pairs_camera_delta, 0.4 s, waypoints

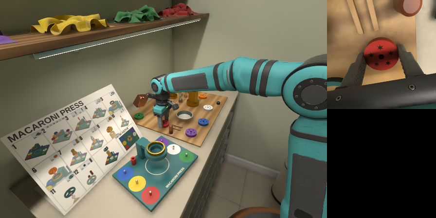R 1 75 900, 4 85 53, -50 47 -73, 54. Camera 559, -4 -85 -52

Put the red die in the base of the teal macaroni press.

position x=-1 y=-18 z=-11 rotation rx=-0.1 ry=+0.0 rz=+0.0 grip=-10
